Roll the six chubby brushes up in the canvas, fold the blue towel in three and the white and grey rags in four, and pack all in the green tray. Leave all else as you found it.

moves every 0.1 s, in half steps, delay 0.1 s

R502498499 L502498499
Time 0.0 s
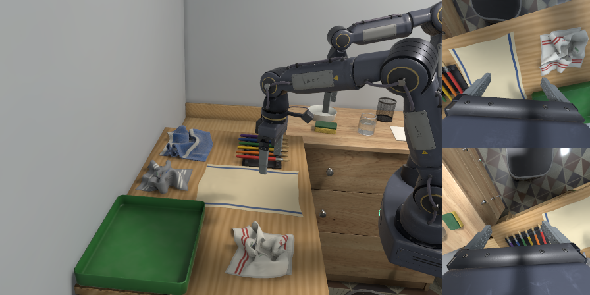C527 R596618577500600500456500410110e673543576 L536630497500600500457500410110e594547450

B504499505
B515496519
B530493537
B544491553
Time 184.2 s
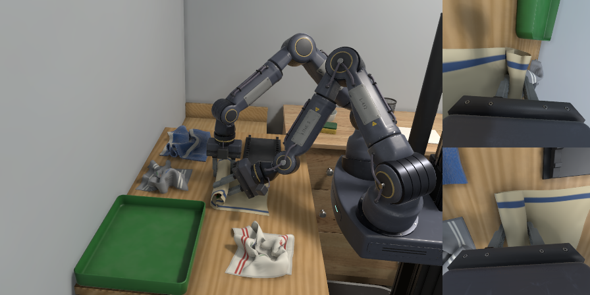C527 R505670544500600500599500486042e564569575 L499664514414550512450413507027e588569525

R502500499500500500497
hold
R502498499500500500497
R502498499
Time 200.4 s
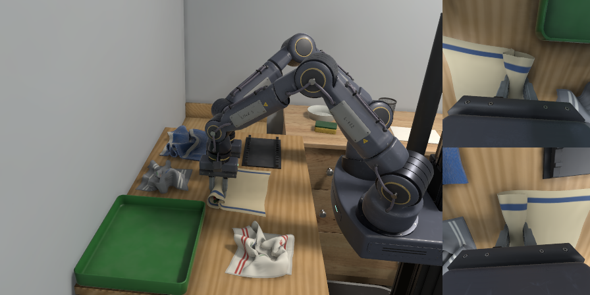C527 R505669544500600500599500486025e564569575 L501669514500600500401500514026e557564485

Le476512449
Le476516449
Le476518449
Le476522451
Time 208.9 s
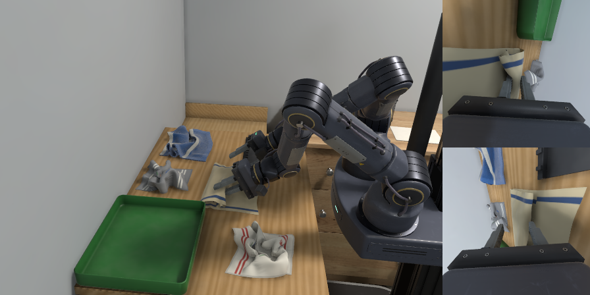C527 R515657542422561511561579491061e609569503 L499665514415551513450414507018e548572460

R495492504494500464500
R495492504496500464500
R494492502497500466500
R492492502495500466500
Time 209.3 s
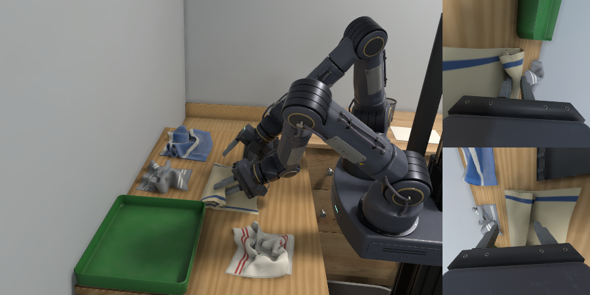C527 R513656543440580509579560489078e600550532 L499665514415551513450414507018e548572460

R490494503494500464500
R488496503494500464500
R488500501494500462500
R490500501494500462500
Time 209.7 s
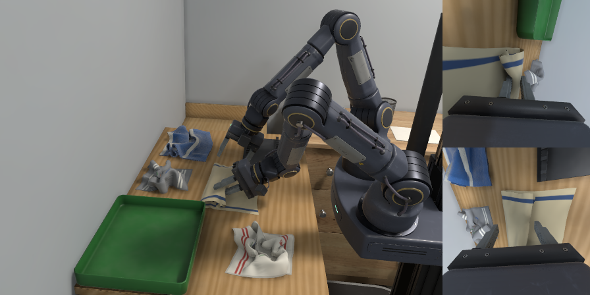C527 R510654543465594506593535486078e587549561 L499665514415551513450414507018e548572460

R490500501494500462500
R492504500494500464500
R490516501496500470500
R490528503497500474500
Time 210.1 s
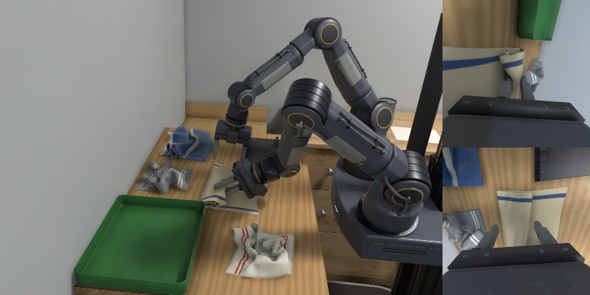C527 R508655544487599502598513485078e579554565 L499665514415551513450414507018e548572460

R494536502497500482500
R496538501497500488500
R500536500498500494500
R501532502
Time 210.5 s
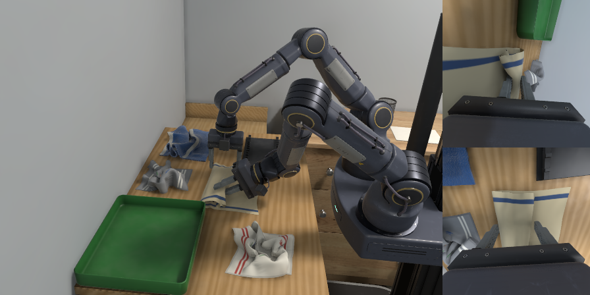C527 R506663544500600500599500485078e570562566 L499665514415551513449414507018e548572460

R502528499
R502524499
R502516501
R502510501
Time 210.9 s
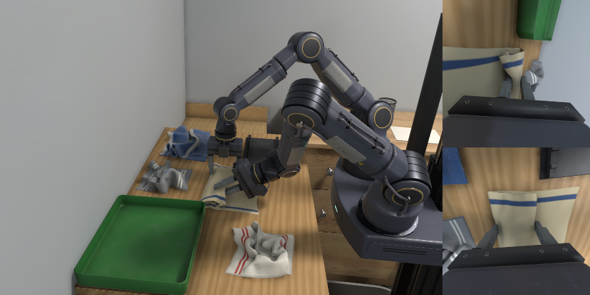C527 R506668544500600500599500485078e567565565 L499665514415551513450414507018e548572460

hold
hold
hold
L500498500500500500514
hold
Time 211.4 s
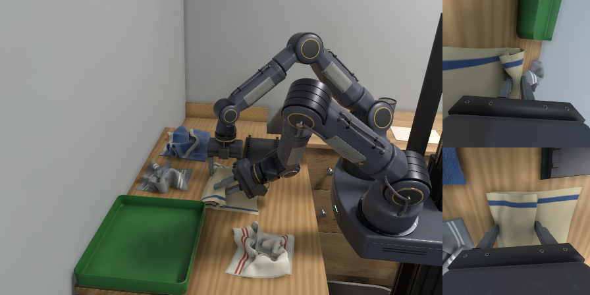C527 R506669544500600500599500485078e567565565 L499665514415551513450414507018e548572460

hold
hold
hold
hold
